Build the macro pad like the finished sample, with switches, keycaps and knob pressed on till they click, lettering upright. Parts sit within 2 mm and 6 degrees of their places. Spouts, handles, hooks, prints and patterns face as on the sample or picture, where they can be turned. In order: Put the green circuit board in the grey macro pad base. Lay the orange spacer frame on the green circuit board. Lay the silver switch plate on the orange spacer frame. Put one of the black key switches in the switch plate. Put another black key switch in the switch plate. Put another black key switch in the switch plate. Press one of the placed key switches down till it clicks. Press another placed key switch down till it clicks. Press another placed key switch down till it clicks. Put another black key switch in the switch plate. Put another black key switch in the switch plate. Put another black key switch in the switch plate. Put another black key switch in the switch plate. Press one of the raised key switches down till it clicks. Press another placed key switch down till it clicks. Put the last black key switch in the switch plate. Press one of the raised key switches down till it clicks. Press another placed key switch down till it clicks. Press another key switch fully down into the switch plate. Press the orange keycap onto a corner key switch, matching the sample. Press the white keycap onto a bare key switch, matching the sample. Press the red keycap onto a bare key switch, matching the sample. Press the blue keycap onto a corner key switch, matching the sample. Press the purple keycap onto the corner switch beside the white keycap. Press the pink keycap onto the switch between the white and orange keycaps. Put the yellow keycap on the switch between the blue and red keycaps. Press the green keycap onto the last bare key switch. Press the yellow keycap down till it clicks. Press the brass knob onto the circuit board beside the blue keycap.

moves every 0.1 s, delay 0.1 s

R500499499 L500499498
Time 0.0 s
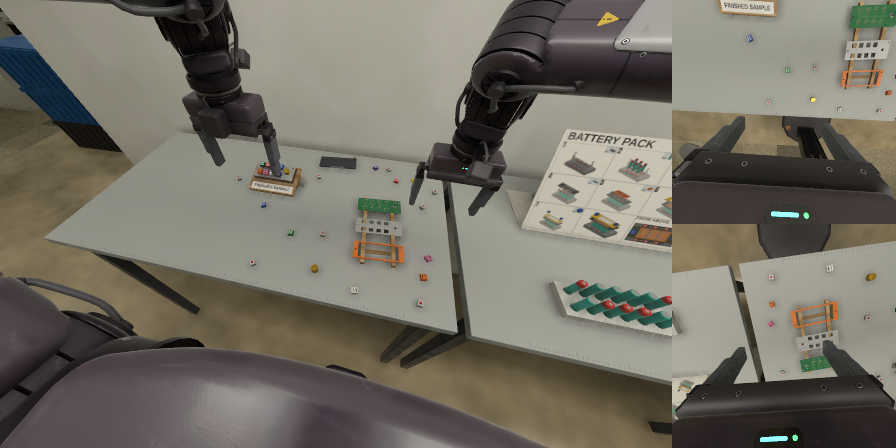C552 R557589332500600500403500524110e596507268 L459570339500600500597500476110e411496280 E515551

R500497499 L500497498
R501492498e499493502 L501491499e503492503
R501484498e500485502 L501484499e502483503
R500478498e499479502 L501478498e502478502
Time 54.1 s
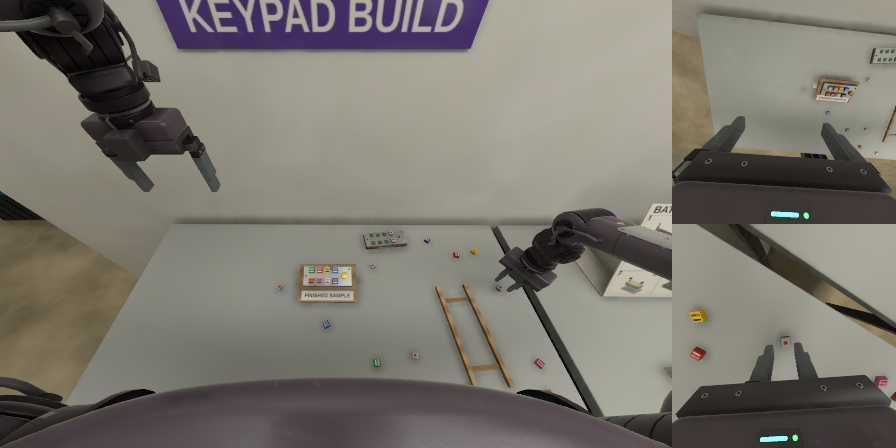C552 R632668323499600500557500418029e629556261 L433570325500600500600500501110e401496256 E500551

R499515499500499499500
R499508499
hold
hold
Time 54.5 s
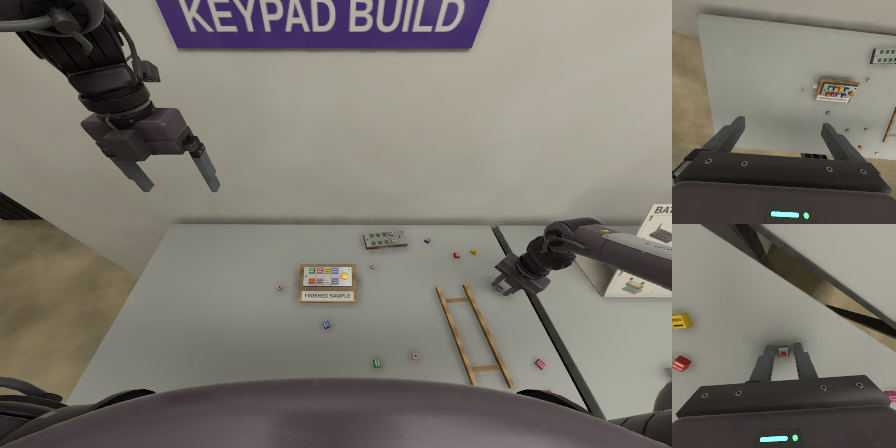C552 R633674323500600500558500419029e629559263 L433570325500600500600500501110e401496255 E500551

hold
hold
hold
R498498500
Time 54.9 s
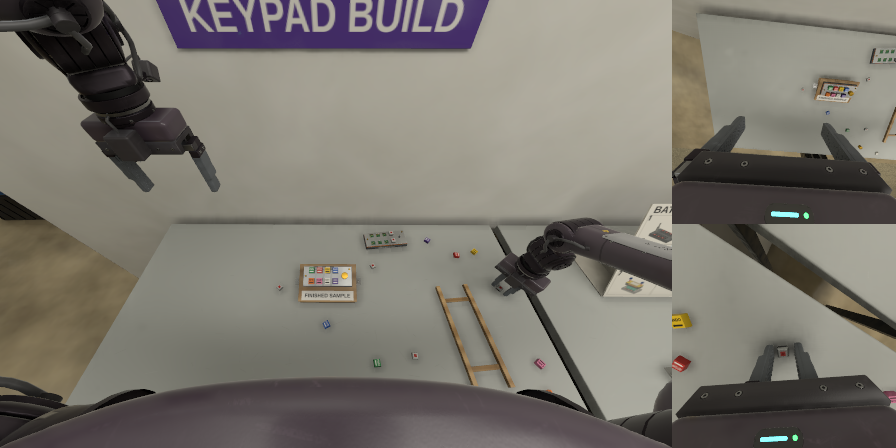C552 R633674323500600500558500419029e628559263 L433570325500600500600500501110e401496256 E500551

R497498500
hold
hold
hold
R499499499500500500471
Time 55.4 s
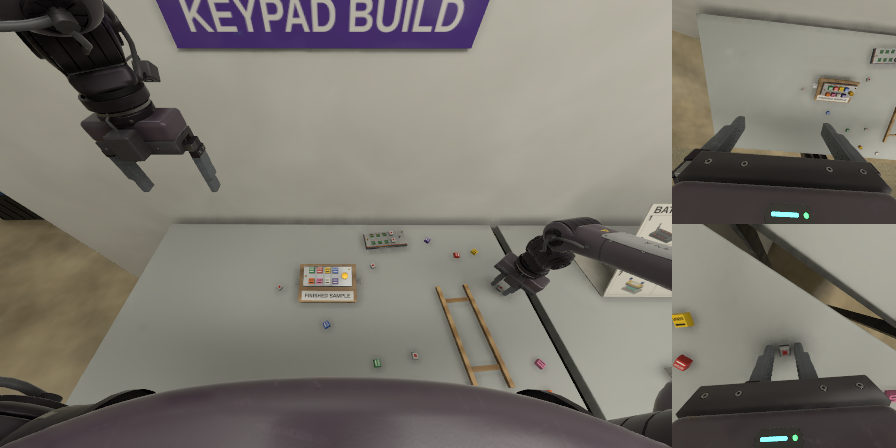C552 R632674323500600500558500419029e628559263 L433570325500600500600500501110e401496256 E500551

hold
hold
hold
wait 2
R499494499500501500500
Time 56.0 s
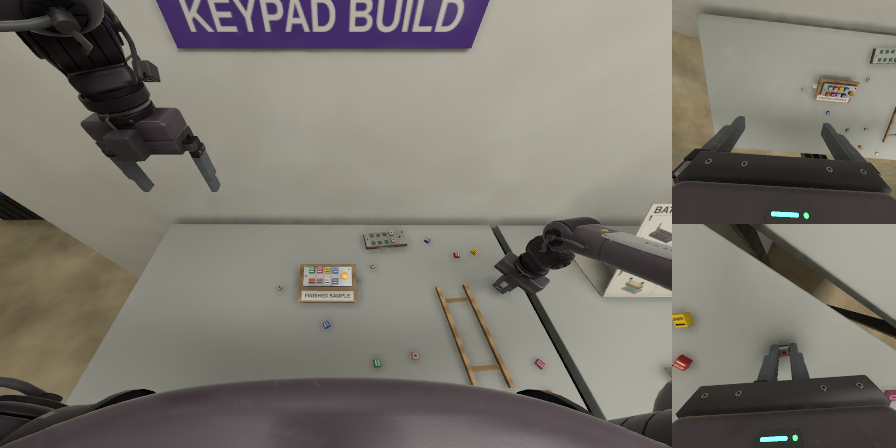C552 R632674323500600500558500419015e628559263 L433570325500600500600500501110e401496255 E500551

R498485500500502500500
R491476504500504500500
R479472511500505500500
R467476518500506500500e495492514
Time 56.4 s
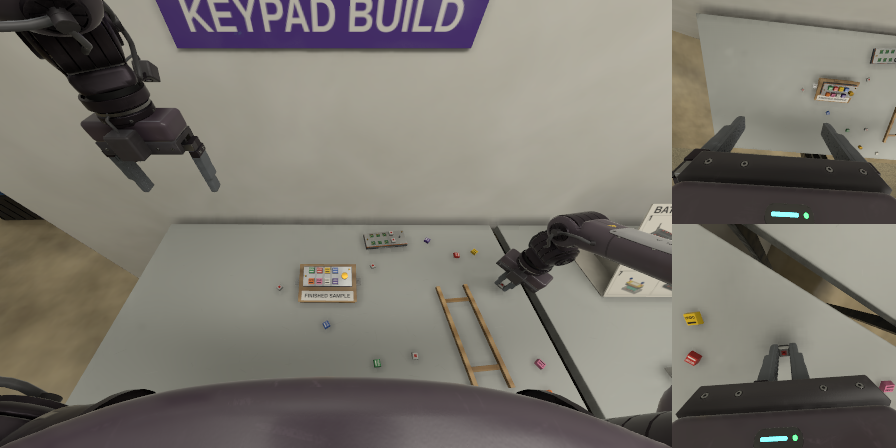C552 R631668324500600500555500417015e629557261 L433570325500600500600500501110e401496255 E500551

R458485523500507500500
R454493526500506500500
R453498525500506500500
R454499525500507500500
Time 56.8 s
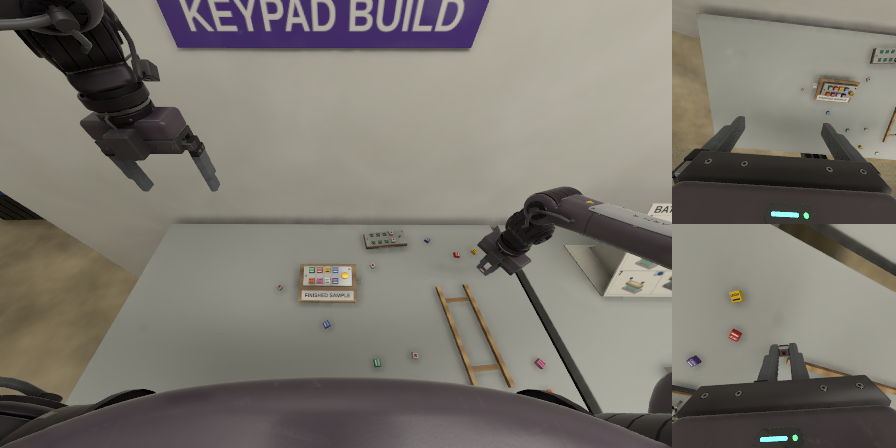C552 R614661334500600500547500412015e626555270 L433570325500600500600500501110e402496256 E500551

R454499525500507500500
R454499525500506500500
R454499525500506500500
R454499526500506500500e468504532
